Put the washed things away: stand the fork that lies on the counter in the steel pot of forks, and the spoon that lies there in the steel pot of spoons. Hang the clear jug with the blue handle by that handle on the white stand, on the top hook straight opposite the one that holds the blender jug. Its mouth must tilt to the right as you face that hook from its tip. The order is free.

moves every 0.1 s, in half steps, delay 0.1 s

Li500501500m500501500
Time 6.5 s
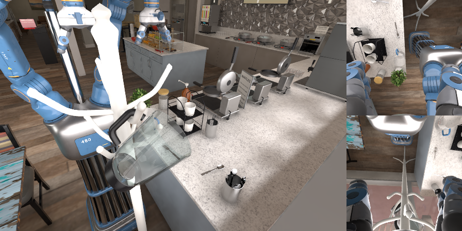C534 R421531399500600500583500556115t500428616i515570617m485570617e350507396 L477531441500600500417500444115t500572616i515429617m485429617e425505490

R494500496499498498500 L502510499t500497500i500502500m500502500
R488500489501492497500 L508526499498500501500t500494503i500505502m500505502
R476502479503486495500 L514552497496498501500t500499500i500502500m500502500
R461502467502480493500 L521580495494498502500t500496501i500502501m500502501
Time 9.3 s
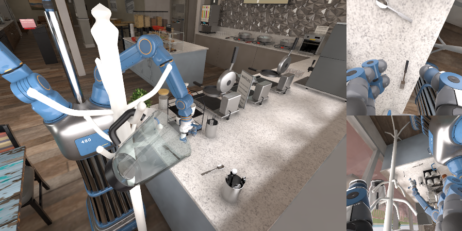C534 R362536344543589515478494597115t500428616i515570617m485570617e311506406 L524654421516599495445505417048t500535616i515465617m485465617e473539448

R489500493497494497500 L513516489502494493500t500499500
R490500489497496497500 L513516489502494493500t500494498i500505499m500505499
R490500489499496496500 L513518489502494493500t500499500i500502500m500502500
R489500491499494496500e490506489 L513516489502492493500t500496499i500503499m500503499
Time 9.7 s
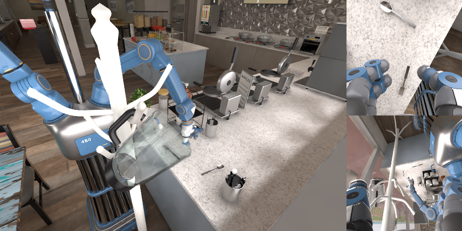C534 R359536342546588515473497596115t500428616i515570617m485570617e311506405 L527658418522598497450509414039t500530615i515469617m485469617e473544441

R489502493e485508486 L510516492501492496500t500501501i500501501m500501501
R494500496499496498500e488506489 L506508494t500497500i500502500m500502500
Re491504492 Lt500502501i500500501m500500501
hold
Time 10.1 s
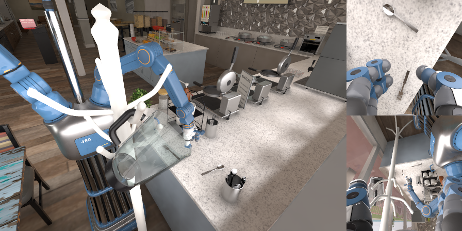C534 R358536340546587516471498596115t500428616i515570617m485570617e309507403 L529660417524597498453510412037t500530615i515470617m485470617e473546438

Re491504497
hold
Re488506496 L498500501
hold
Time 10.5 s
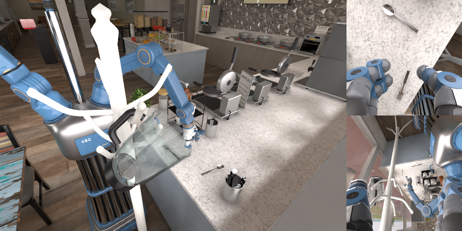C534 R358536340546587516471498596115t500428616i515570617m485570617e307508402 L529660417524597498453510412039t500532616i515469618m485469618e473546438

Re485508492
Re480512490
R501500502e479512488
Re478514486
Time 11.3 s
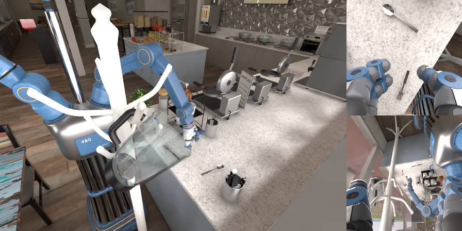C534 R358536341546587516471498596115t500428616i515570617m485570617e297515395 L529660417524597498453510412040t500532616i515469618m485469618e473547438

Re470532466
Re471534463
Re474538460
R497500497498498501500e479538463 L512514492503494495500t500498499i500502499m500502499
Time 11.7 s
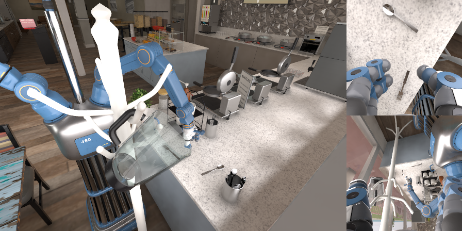C534 R358536341546587516471498596115t500428616i515570617m485570617e291523387 L529660417524597498453510412040t500532616i515469618m485469618e473546438

R489500491497494497500e485532469 L535544473505480484500t500494498i500506498m500506498
R487502487e489522480 L553568457504470475500t500495500i500505500m500505500
R494502489499496498500 L559574451503468472500i500504500m500504500
R499500498 L562572452502470470500t500497501i500504501m500504501
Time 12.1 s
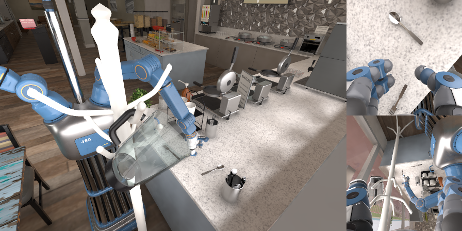C534 R356536338547587516468500595115t500428616i515570617m485570617e288528382 L539673409538592508473519405031t500527616i515474617m485474617e470565421

L561572454502470468500t500495499i500504499m500504499
L550564460501474472500t500499500i500501500m500501500
L533546468499484479500t500499500i500501500m500501500
L521526480497490486500
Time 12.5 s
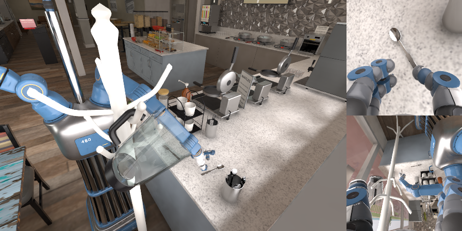C534 R356536339547587516467500595115t500428616i515570617m485570617e288528382 L550687400552583517495523403026t500525616i515476617m485476617e465593413

L508510493
hold
hold
L500500500
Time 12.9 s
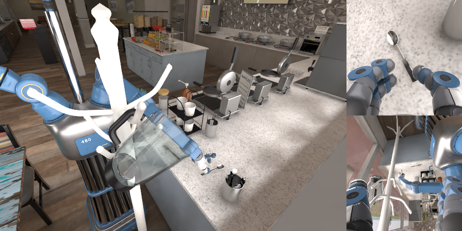C534 R356536339547587517467500595115t500428616i515570617m485570617e288528382 L551688400554582517498522402026t500525616i515476617m485476617e464596413

hold
hold
R498504501 L501504502
R498516501e501516502 L499516503e503514503
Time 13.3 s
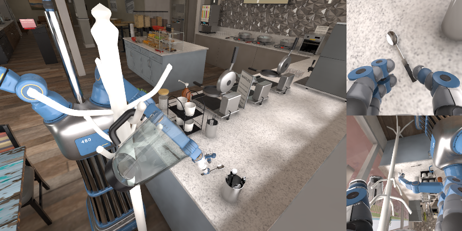C534 R356536339547587517467500595115t500428616i515570617m485570617e288528382 L551689399554582517498522402026t500525616i515476617m485476617e464597413

R499530503e501532502 L498530501e503528501
R501538502e500540500 L500538500e500538500
R500534500e502536499 L502532499e500534500
R500520500e502524499 L500520500e500520500
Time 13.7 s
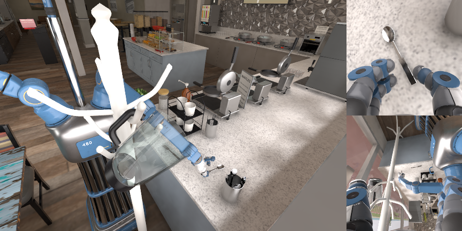C534 R356544339547587517467500595115t500428616i515570617m485570617e288535383 L551696399554582517498522403026t500525616i515476617m485476617e465604413

Le500504500
hold
hold
hold
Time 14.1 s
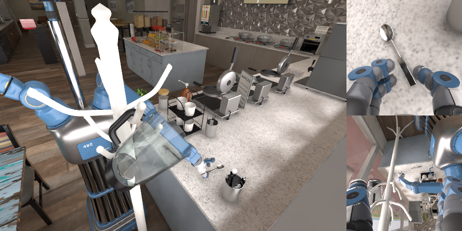C534 R356545339547587517467500595115t500428616i515570617m485570617e289537382 L551697399554582517498522402026t500525616i515476617m485476617e465605413

hold
L498502501504504499500t500495500i500505500m500505500
L498504501508508499500
L498504501513512502500t500495500i500505500m500505500
L500506500517516501500t500495500i500505500m500505500
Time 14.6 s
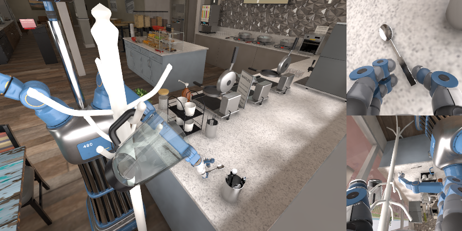C534 R356545339547587517467500595115t500428616i515570617m485570617e289537382 L551698399555581519494526404019t500521616i515479618m485479618e464606413

L499508498519518500500t500495500i500505500m500505500
L497508499522520501500t500495500i500506500m500506500
L498508501522520503500t500495500i500507501m500507501
L498510501520518502500t500495500i500507502m500507502
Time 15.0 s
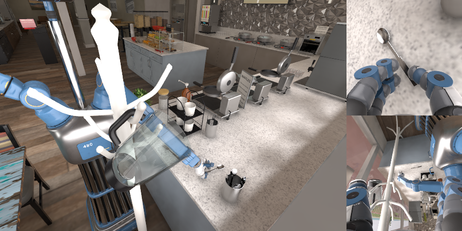C534 R356545339547587517467500595115t500428616i515570617m485570617e289537382 L550699399557579523480541411009t500516616i515484618m485484618e463611413

L500510500513512502500t500495500i500508501m500508501
L498512501507506502500t500495500
L500512500503504501500
L500514500502502499500t500494496i500507497m500507497
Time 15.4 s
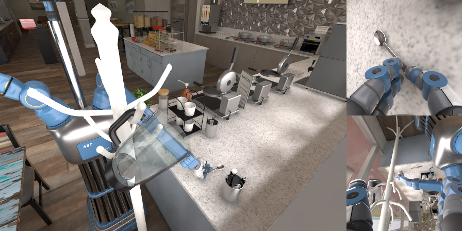C534 R356545339547587517467500595115t500428616i515570617m485570617e289537382 L550702399558577525472548417000t500511616i515490620m485490620e463615414

L498510501t500487490i500514492m500514492
L499506503t500484486i500517489m500517489
L501506502t500486489i500514491m500516490
Lt500486490i499512492m500517489
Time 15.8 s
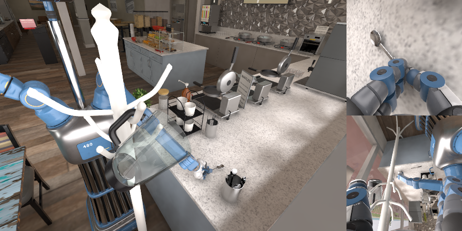C534 R355545339547587517467500595115t500428616i515570617m485570617e289537382 L550703399559577525472549417000t500506613i516498616m484494619e463617415

Lm501517489
Li498511492m501518488
L499508504t500488490m501519487
L495508504t500485489i498513490m502520486
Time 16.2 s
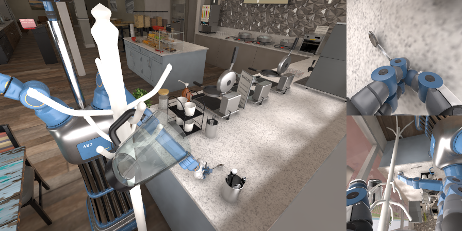C534 R355545339547587517467500595115t500428616i515570617m485570617e289537382 L550703399559577526472549417000t500504612i518500616m484494619e463617415

L489508506
L474508511498496501500t500485488i497511491m502521484
R500500500 L460508513
L448508515498494501500t500485488i497510492m503523483
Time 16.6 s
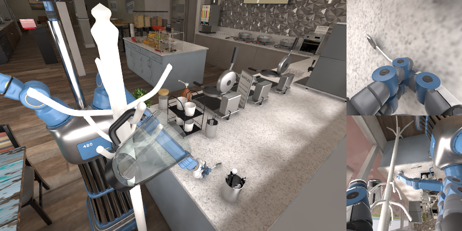C534 R356545339547587517467500595115t500428616i515570617m485570617e289537382 L548703399559577525472549417000t500501612i519505612m483495618e461613412

L442510517499492503500t500484486m502521484
L444510517501492502500i497510491
L446506516500492500500t500512507i496489507m504491505
L445504518500492500500
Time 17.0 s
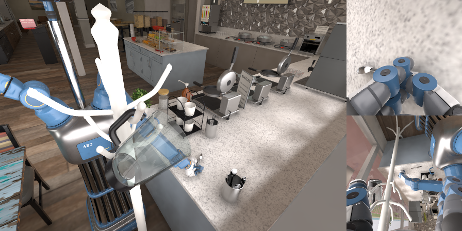C534 R356545339547587517467500595115t500428616i515570617m485570617e289537382 L536703403557577528476549416000t500496609i520506611m482505612e451606402

L443504519500492500500
L444504517500492500500
L444504517
L446504516498494501500
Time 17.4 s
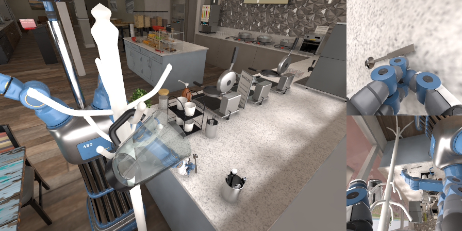C534 R356545339547587517467500595115t500428616i515570617m485570617e289537382 L524703406556577531480549415000t500503613i518498617m482499616e442603397

L449504517498492501500
L460502513t500504502m502496502
L473502507501496502500
L487498504t500505502i498496502m502495502
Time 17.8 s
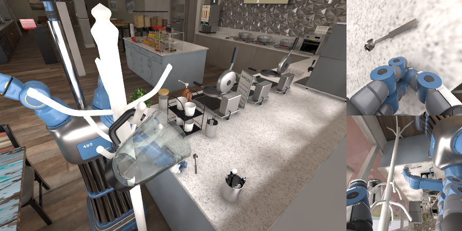C534 R356545339547587517467500595115t500428616i515570617m485570617e289537382 L515703409555577532483548414000t500505615i518496618m483497617e436602394

L494494502t500503501i498497501m502497501
L500492500t500508501i498494502m502494502
L500492500t500504501i498496501
L500488500t500506500i499494501m501493502
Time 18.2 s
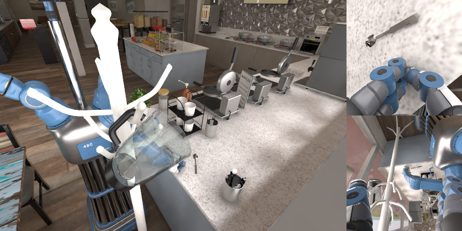C534 R356545339547587517467500595115t500428616i515570617m485570617e289537382 L514702409554577533484548414000t500510616i516495618m484496618e436600394

L500478500t500501500i499494501m501493502
L500460500t500505500i500490499m500490499
L498446501t500502500i500492500m500493500
L498452501t500507500i500489498m500490499
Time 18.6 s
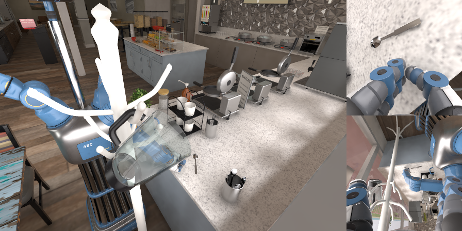C534 R356545339547587517467500595115t500428616i515570617m485570617e289537382 L514696409554577533484548414000t500514616i515492619m485490618e435593393

L501470502t500511500i500485499m500485501
L501486502t500516500i500483501m500481501
Lt500516500i500482500m500483499
Li500486500m500488499
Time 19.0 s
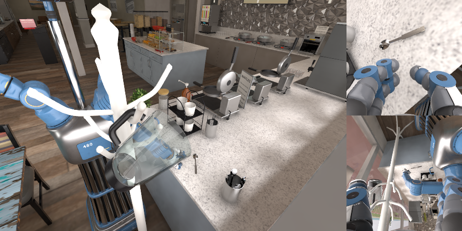C534 R356545339547587517467500595115t500428616i515570617m485570617e289537382 L514690409554577533484548414025t500525616i515478618m485476619e434589393

hold
L500498500
Lt500502500
Lt500506503i500494502m500494502
